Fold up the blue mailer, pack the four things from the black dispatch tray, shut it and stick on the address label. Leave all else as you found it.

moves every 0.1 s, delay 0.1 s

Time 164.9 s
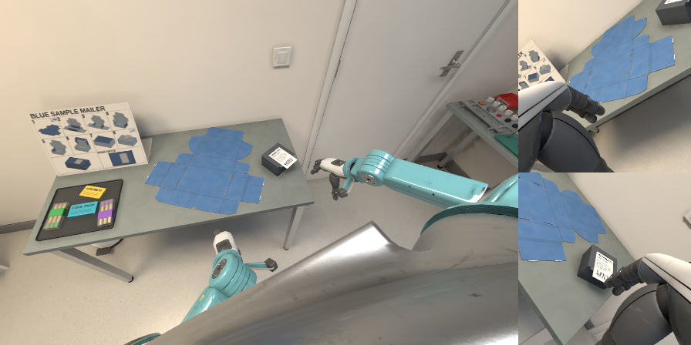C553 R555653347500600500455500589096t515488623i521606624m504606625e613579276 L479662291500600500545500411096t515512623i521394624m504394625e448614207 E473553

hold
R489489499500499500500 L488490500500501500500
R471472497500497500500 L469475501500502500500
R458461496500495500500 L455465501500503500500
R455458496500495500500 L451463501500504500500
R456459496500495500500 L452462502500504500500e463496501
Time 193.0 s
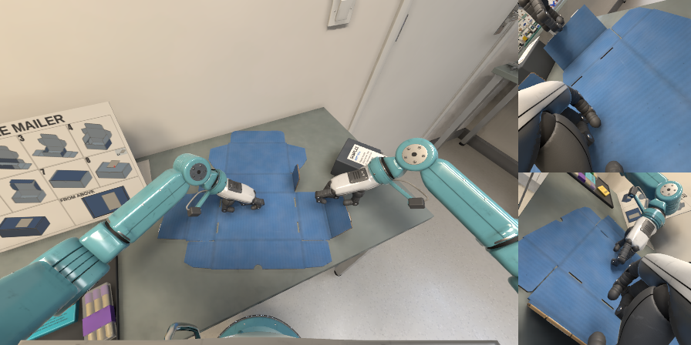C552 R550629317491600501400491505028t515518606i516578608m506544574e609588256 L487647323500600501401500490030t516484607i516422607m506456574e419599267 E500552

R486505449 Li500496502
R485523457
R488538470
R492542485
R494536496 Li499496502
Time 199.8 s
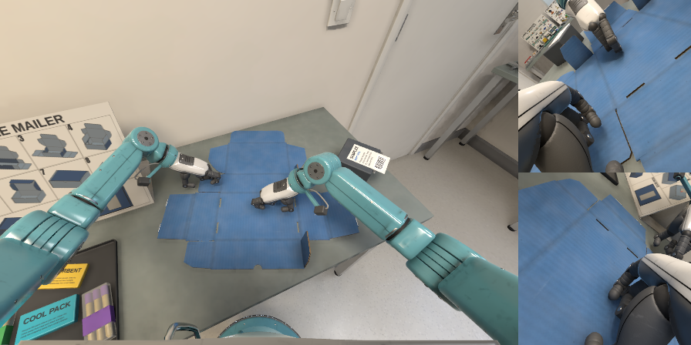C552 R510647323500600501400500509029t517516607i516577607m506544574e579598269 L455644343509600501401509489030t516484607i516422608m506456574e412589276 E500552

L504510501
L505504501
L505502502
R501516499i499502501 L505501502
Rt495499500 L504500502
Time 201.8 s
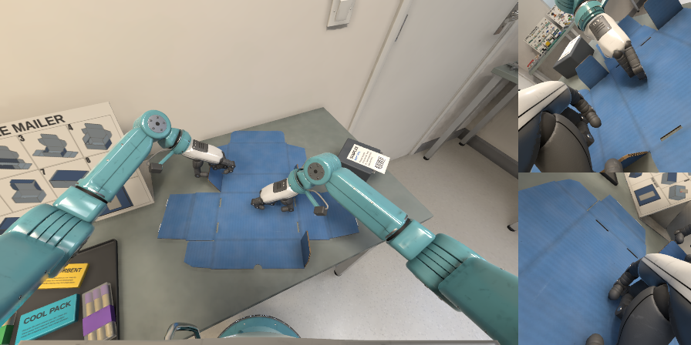C552 R510647323500600501400500509030t516516607i516578607m506544574e579598269 L469630344509600501401509489028t516482606i516422608m506456574e415588279 E500552

L526504502t499501500
L525508502t499502501
L523512502t499503501
Ri499502502 L520515502t499504501
L517519502
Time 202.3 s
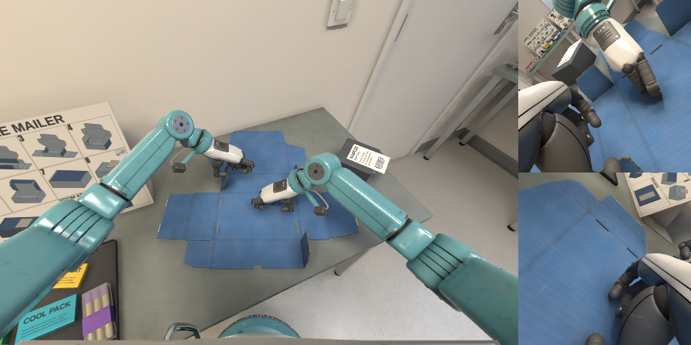C552 R510647323500600501400500509030t516516607i516579607m506544574e579598269 L482631343509600501401509489027t516481606i516422608m506456574e422589281 E500552

L516519502t500502500
L513520502
L510519502
L506518502
L504515502t501501500
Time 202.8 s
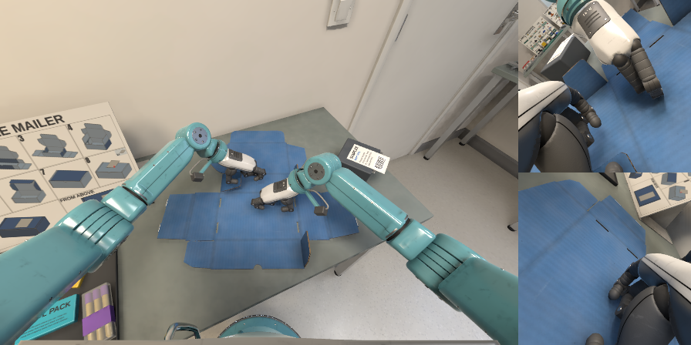C552 R510647323500600501400500509030t516516607i516578607m506544574e579598269 L490640343509600501401509489030t515484607i516422607m506456574e430590281 E500552

L502509502
Ri499502502 L501504501
L500502501
Lt501500500
L498498502
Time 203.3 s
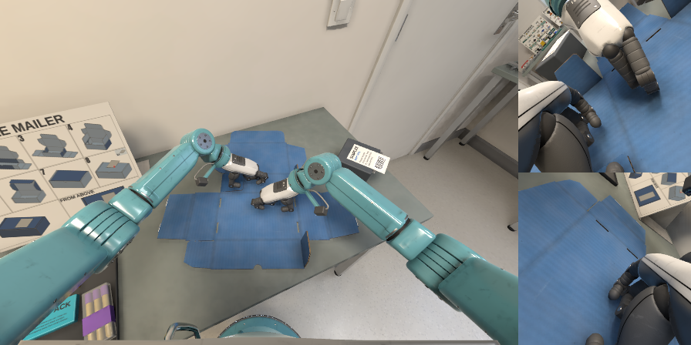C552 R510647323500600501400500509030t516516607i516578608m506544574e579598269 L491644343509600501401509489031t516485607i516422607m506456574e432591281 E500552

L493478501500502500500
L485457499500504500500
Rt497499501 L472456493t500499500
L460467486499502499500
L450483480t499499500
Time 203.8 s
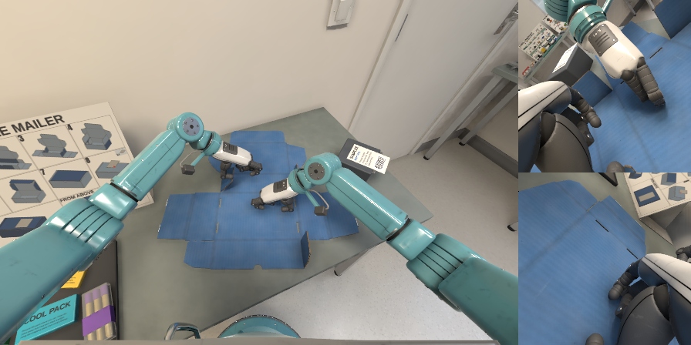C552 R510647323500600501400500509030t516516607i516578608m506544574e579598269 L485630342509600502401509493031t517485607i516422607m506456574e423589281 E500552

L446495477499501500500
L446504475
L446509474
L446514474
Ri500502501 L448518475
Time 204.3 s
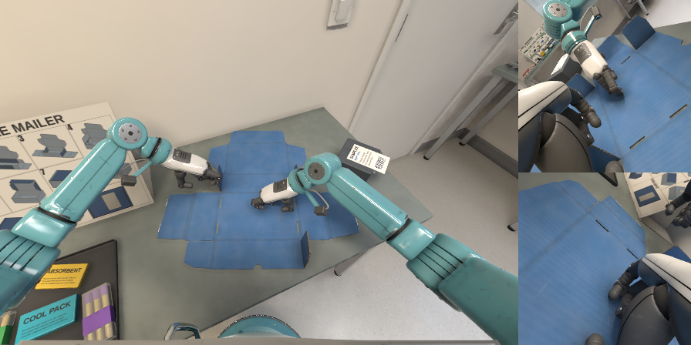C552 R510647323500600501400500509030t516516607i516578608m506544574e579598269 L457626328509600502401509494030t516484607i516422607m506456574e401590266 E500552

L455528481
L463538488
Ri499502501 L475538495
L487531499
L496521502
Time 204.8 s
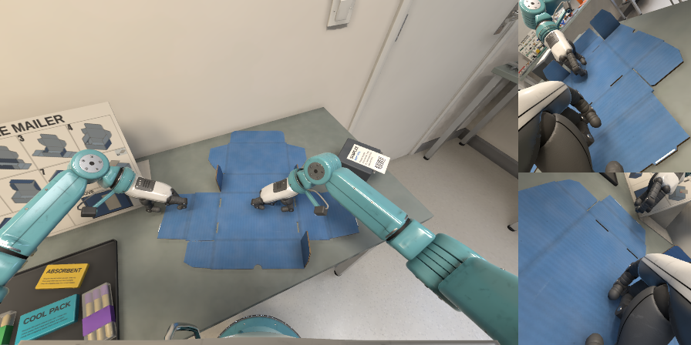C552 R510647323500600501400500509030t516516607i516578607m506544574e579598269 L436641319510600501401510494030t516484607i516422607m506456574e391591253 E500552

L500513502
L504507502
L506503502
L507501502
L506501502
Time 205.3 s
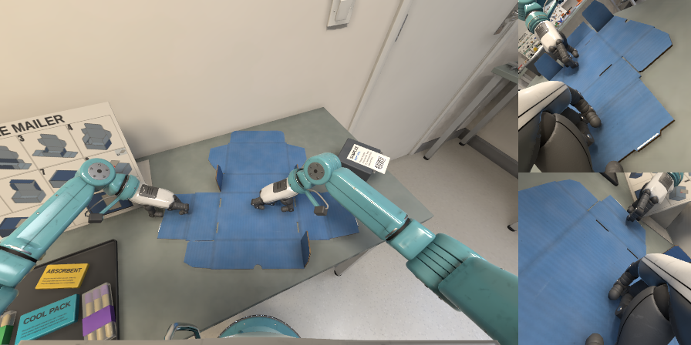C552 R510647323500600501400500509030t516516607i516578607m506544574e579598269 L436647319509600501401509494030t516484607i516422607m506456574e393593253 E500552

L505500501
L504499501t500499499
L504498501
L504496501t501497498
Rt497500500 L504494502
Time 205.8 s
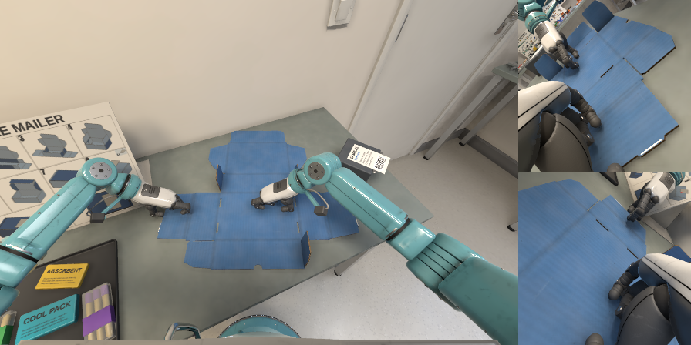C552 R510647323500600501400500509030t516516607i516578607m506544574e579598269 L437646319509600501401509494032t515486608i516422607m506456574e393592253 E500552

L504492502
L505490501t500496498
L507488501
L510485501t500496497
L513483501
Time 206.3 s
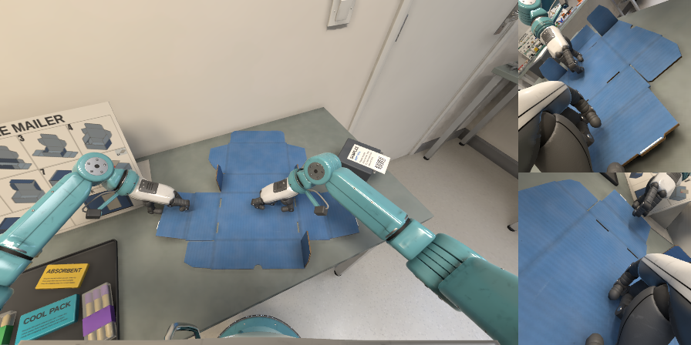C552 R510647323500600501400500509030t516516607i516578607m506544574e579598269 L438640319509600501401509494031t516485608i516422607m506456574e391591253 E500552

L517483501t500496497
L521485501
L523489501
L521494501
L514500501t499499499
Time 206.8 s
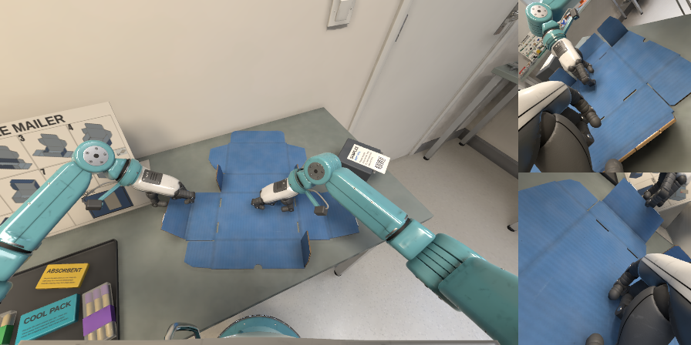C552 R510647323500600501400500509030t516516607i516578607m506544574e579598270 L445631319509600501401509494027t516481606i516422607m506456574e392590256 E500552

Lt499501500
Rt497499501i499501502 L503505501
Lt499503500
hold
L501505501t500503500
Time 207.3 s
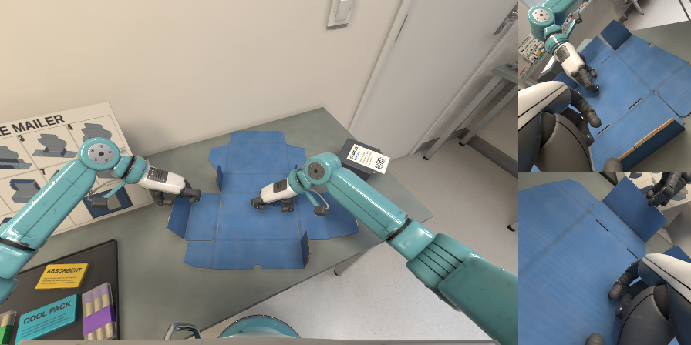C552 R510647323500600501400500509030t516516607i516578608m506544574e579598270 L447630319509600501401509494028t516482606i516422607m506456574e392591256 E500552

L496503501
L490502501t500502500
L480509502
L473518502t500501500
L476526502
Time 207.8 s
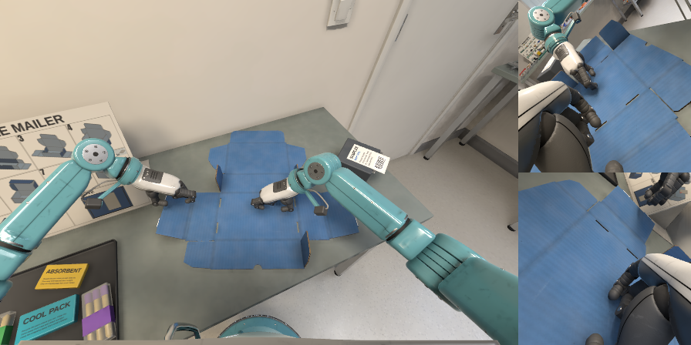C552 R510647323500600501400500509030t516516607i516578608m506544574e579598269 L441632319509600501401509494030t516484607i516422607m506456574e390590254 E500552

L488530501
L510527501
Ri499502501 L526518502
L525498502
L516479502
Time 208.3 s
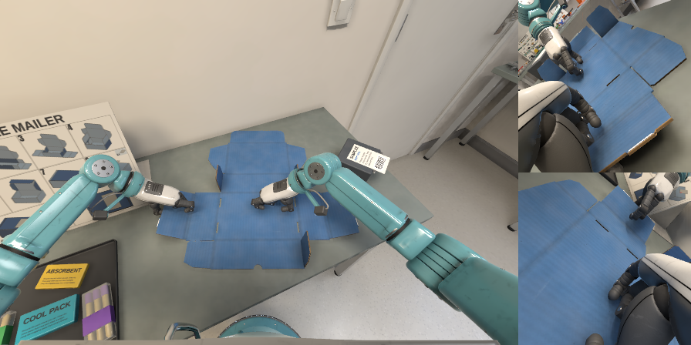C552 R510647323500600501400500509030t516516607i516578608m506544574e579598269 L443644319509600501401509494030t516485607i516422607m506456574e394593254 E500552

L515471502t500499500
L518470502
L523470502
L528471502
L532475502
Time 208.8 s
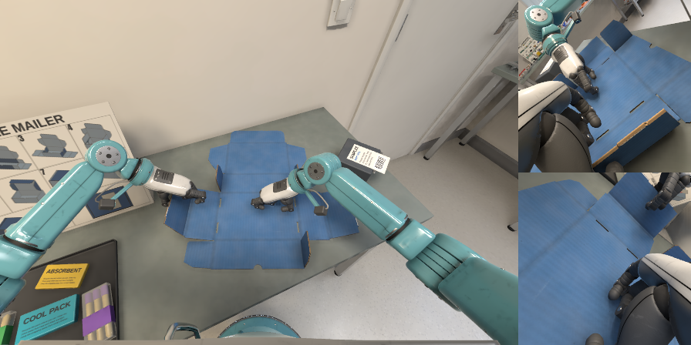C552 R510647323500600501400500509030t516516607i516578607m506544574e579598269 L453628319509600501401509494030t516484607i516422607m506456574e395591258 E500552

L535479502t500499499
Rt497500501 L537484502
L537490502
L536496502
L531500502
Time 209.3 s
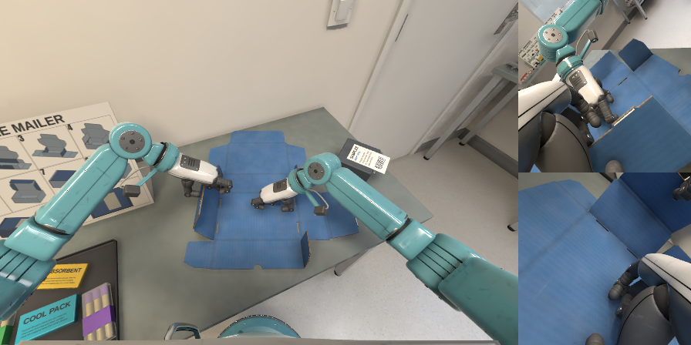C552 R510647323500600501400500509030t516516607i516578607m506544574e579598269 L472618319509600501401509494030t516484607i516422607m506456574e405593267 E500552

L519502502
hold
hold
hold
L492488484
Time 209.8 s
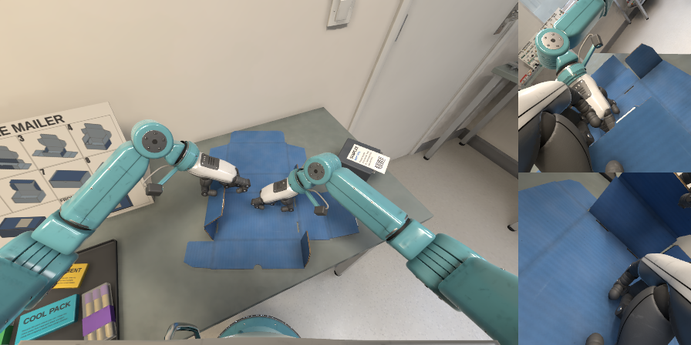C552 R510647323500600501400500509030t516516607i516578607m506544574e579598269 L479618319509600501401509494030t516484607i516422607m506456574e408593268 E500552

Rt497499501 L483477466
L475485456
L471502454
Ri500501501 L468518457
L468530465t500501500
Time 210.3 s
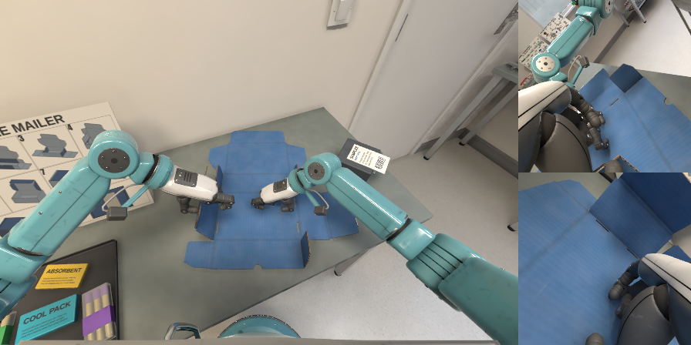C552 R510647323500600501400500509030t516516607i516578607m506544574e579598269 L470613302509600502401509494029t516483607i516422607m506456574e394592256 E500552

L470543480
L475552494
L483557502
L491555504
L498540504
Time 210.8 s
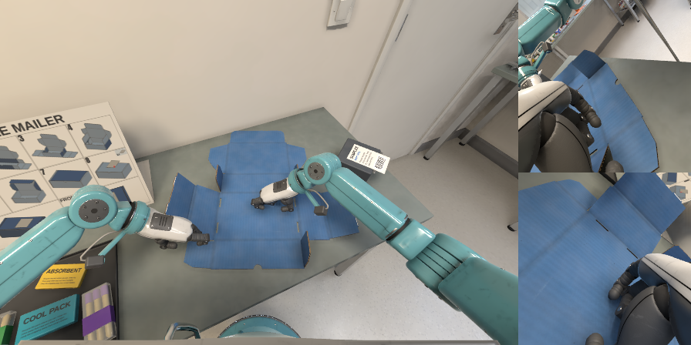C552 R510647323500600501400500509030t516516607i516578607m506544574e579598269 L456636291510600501401510494030t516484607i516422607m506456574e385591236 E500552

L502522503
Rt497498501 L505509502
L506503501
Ri499500502 L507501501
L506501502
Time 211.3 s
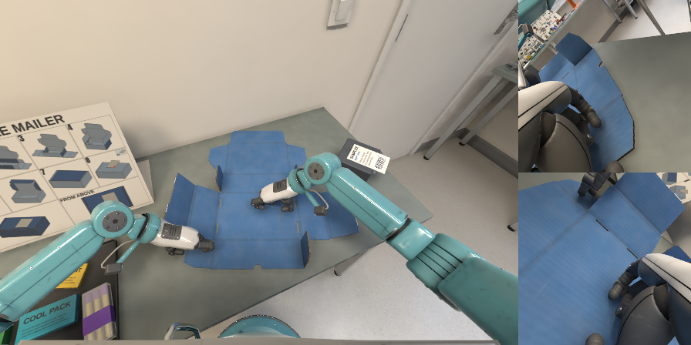C552 R510647323500600501400500509030t516516607i516578607m506544574e579598269 L457647292509600501401509494030t516484607i516422607m506456574e389595236 E500552

L504500502
Rt497499501 L503498502
Ri499502501 L503497501
L502495501t499498499
Rt497500501 L502494501
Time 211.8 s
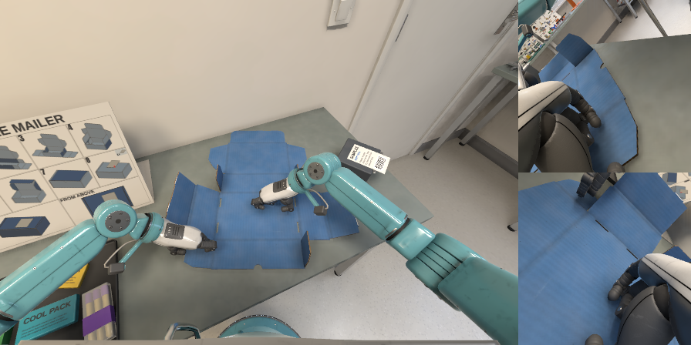C552 R510647323500600501400500509030t516515607i516577608m506544574e579598269 L458646292509600501401509494032t516486607i516422607m506456574e389595236 E500552

L503492502e502501500
Ri499502501 L504490502t500497499
Ri499502501 L506487502
L509484502
Ri499502501 L512482501
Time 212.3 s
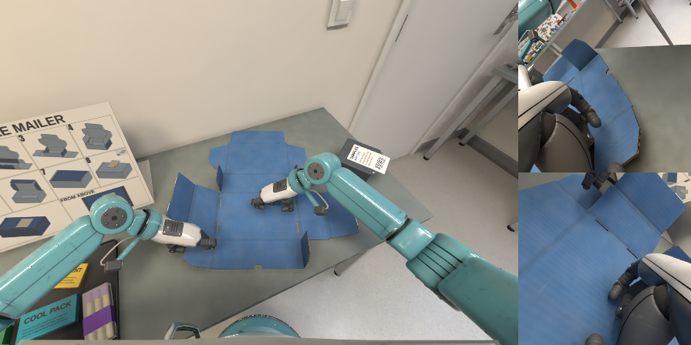C552 R510647323500600501400500509030t516516607i516578608m506544574e579598269 L459642292509600501401509494031t516485608i516422607m506456574e389595237 E500552

L516483501t499496498
L520484501t499496498
Ri499502501 L523486501
L525491502t499497499
L526496502
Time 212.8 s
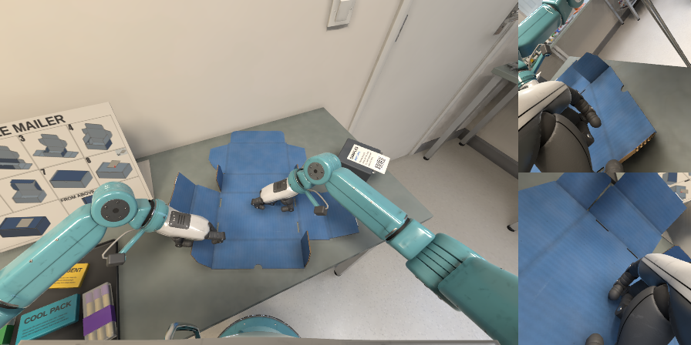C552 R510648323500600501400500509030t516516607i516578607m506544574e579598270 L467632292509600501401509494028t516482606i516422607m506456574e392596241 E500552

L527499502t499500500
L526504502t499502500
L525507502t499503501
L523512502
L521515502t499504501
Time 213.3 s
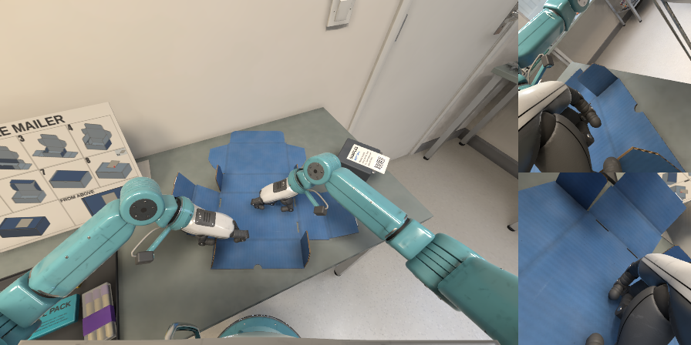C552 R510647323500600501400500509030t516516607i516578607m506544574e579598269 L481631292509600501401509494027t516481606i516422607m506456574e403602248 E500552

L517518502t499505501
Rt497499502 L516518502
L513519502t500502500
L509519502t501501500
L506517501
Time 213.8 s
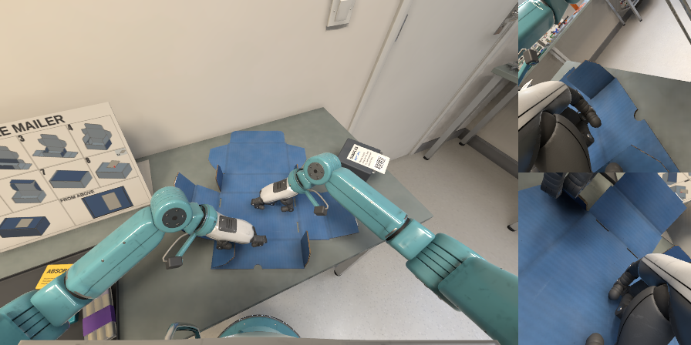C552 R510647323500600501400500509030t516516607i516578607m506544574e579598269 L490640292509600501401509494031t515485607i516422607m506456574e409605247 E500552

L504515501t501500500
L502509501
Rt497498502 Lt501499500
hold
Ri499501502
L499498500
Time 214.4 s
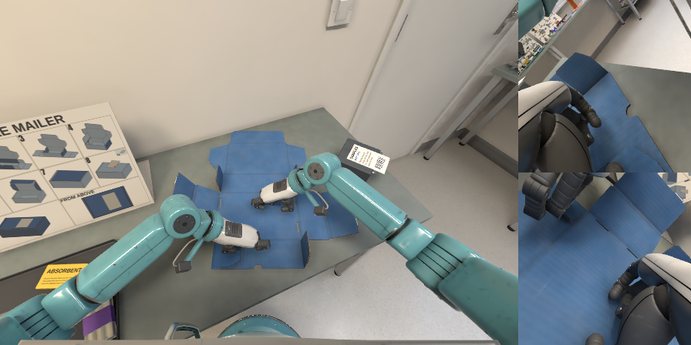C552 R510647323500600501400500509030t516516607i516578607m506544574e579598269 L491644292509600501401509494031t516485607i516422607m506456574e410606246 E500552

L497479492500500499500e494500496
L492463481500500497500t500500499e485497490
L481472468500500492500e469491470
Ri499502501 L472492463500499487500
L474511476500498486500
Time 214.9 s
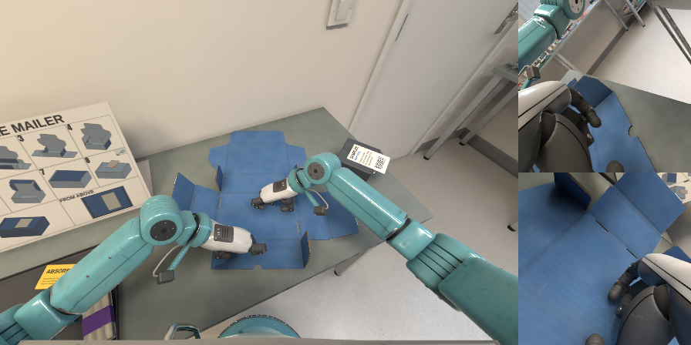C552 R510647323500600501400500509030t516516607i516578608m506544574e579598269 L486633281517598502402518494030t516484607i516422607m506456574e398602234 E500552

L481523496500498488500
L489519508500498493500
L496507511t500501500
L499500511
L500497511
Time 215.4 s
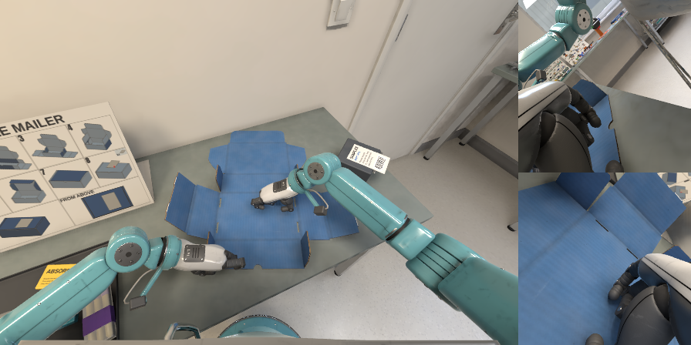C552 R510647323500600501400500509030t516516607i516578608m506544574e579598269 L480639280531595503405531491030t516484607i516422607m506456574e393599229 E500552

L500493511
L500489511
L500486513t499499500
L499485516t498499500
Ri499502501 L499485519
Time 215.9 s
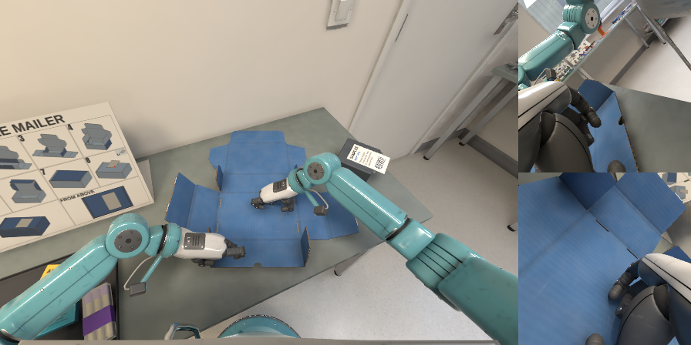C552 R510647323500600501400500509030t516516607i516578608m506544574e579598269 L480634285531595503405531491030t518484607i516422607m506456574e393599234 E500552

L500487521t497499500
L501489524t496499499
L500491526t495499499
L500495528
L500499530t494500500
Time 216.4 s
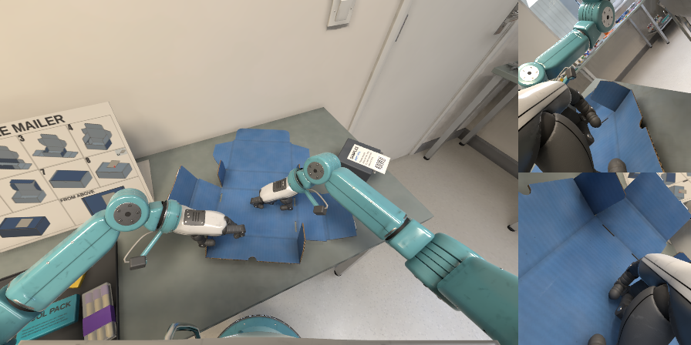C552 R509647324499600502400499509029t513517607i516579607m506544574e578598270 L480627295531595503405531490029t519484607i516422607m506456574e396599244 E500552

Ri500500501 L499505531t493500500
R503516497498499499500t500497503 L499508528500500500500t492501500
L502495516496495499500
Rt501496503i500499501 L507480503492489497500t495503500e504503501
L513478495487481495500t498502500e505507492
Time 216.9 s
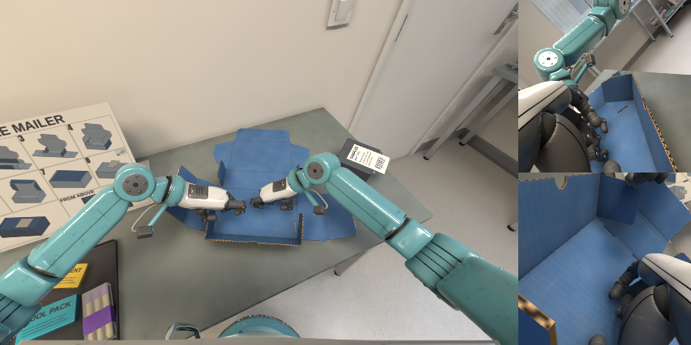C552 R509647323500600501400500509029t513517607i516579607m506544574e579598269 L480622306529596501406529483029t512483607i516422607m506456574e399598251 E500552

L516489489483474495500t502501500e508511484
L517497488482471496500t504500500e513515479
Ri500499502 L517500488482471496500t504500500e518517477
L517502488481471496500t503500500e524518476
Rt502496503i500498502 L517503488481470497500
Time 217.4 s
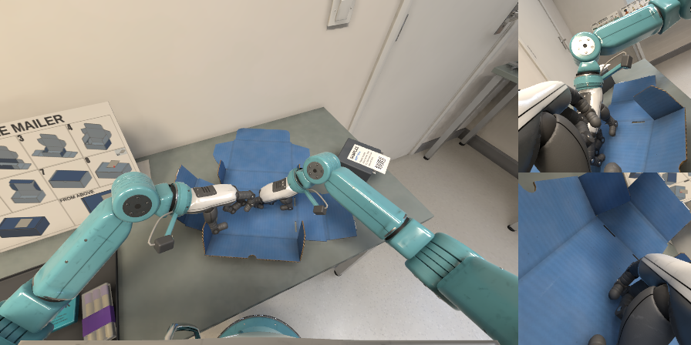C552 R509647324500600501400500509030t513516607i516579607m506544574e578598269 L488617300538592490425524438030t514484607i516422607m506456574e405604243 E500552

L517503488481470497500
L516503487481471497500
Ri500499501 L516503487481471497500
Rt502500502i500498500 L516503488482472497500e531508483
Rt502503500i500496499m500500497 L512502492487480498500e516503494
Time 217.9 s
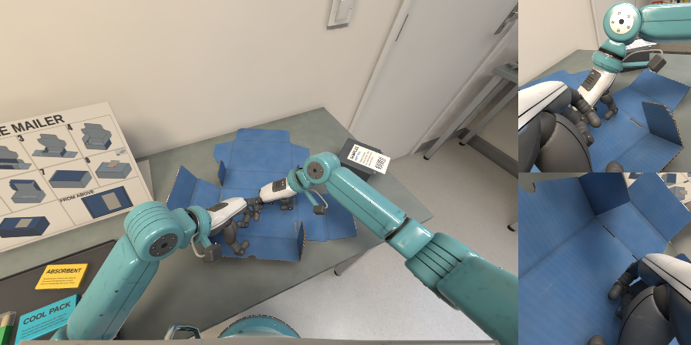C552 R509647324500600501400499508030t513516607i516578608m506544574e578598269 L497618292551584483471498404030t516484607i516422607m506456574e423613229 E500552

L506502496493489499500e506501500
Rt502503500m500500497 L502501499497495500500e502500501
Rt502501500i500500501m500500497
Rt502500501m500500497
Rt502499501i500501501
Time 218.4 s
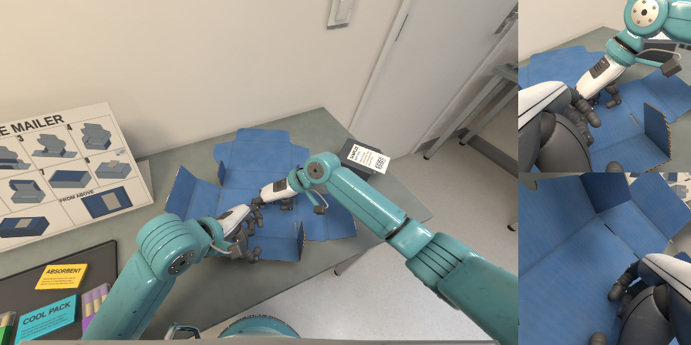C552 R510648324500600501400500508026t514519606i516575606m506544570e578598269 L501618290557581484491486401030t516484607i516422607m506456574e428614228 E500552

hold
Rt502498501m500500501 L500501501
Ri500501501m500500502
Rm500500503 L501501500
hold
Ri499502501
Rm500500501
hold
Rm500500501 Lt500500501i500499502m500500501
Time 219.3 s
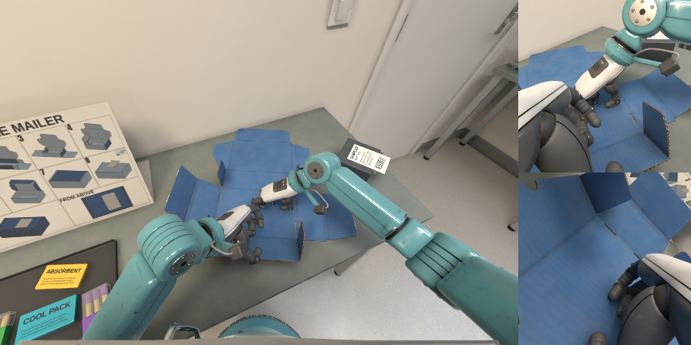C552 R510648324500600501400500508026t514519606i516576606m506544572e578598269 L501618289557581483491486401030t516484607i516422608m506456574e428614228 E500552

Lt501504508i500494510m500499512
Lt503513515i502483517m499491532
Lt498522515i503478514m498463547
Lt500523509i504483507m498441538
Lt499515502i504493501m499446519
Lt500506499i503496499
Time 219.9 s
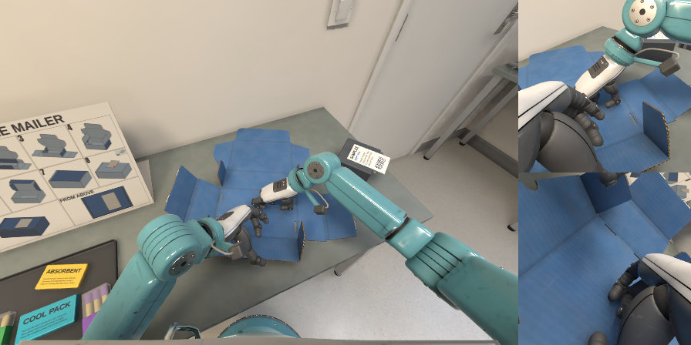C552 R510648324500600501400500508026t514519606i516576606m506544573e578598269 L501618289557581483491486401087t516507624i519397625m504414625e428614228 E500552

Lt499503499
Lm500497500
hold
hold
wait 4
L497508502502500500500t500489502i500511502m500506500
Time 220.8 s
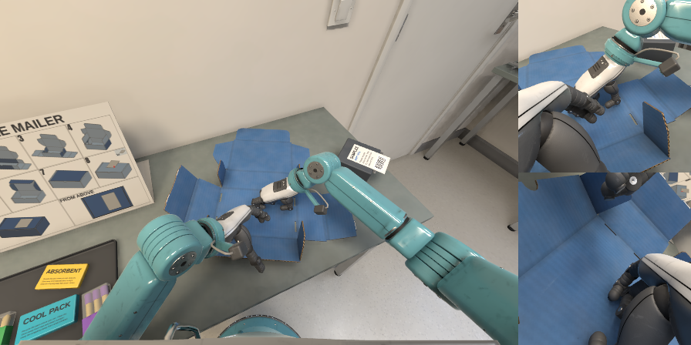C552 R510648324500600501400500508026t514519606i516576606m506544573e578598269 L501618289557581483491486401096t516512623i521394624m504394625e428614228 E500552

L495516502505499500500t500483502i500516502m500511500
L494520502506499500500t500484501i500516501m500512500
L494520503507499500500t500488500i500511500m500512500
L494519503507498499500t499496500i500503500m500512500
L494519502506498499500t499496500i500504500m500505500
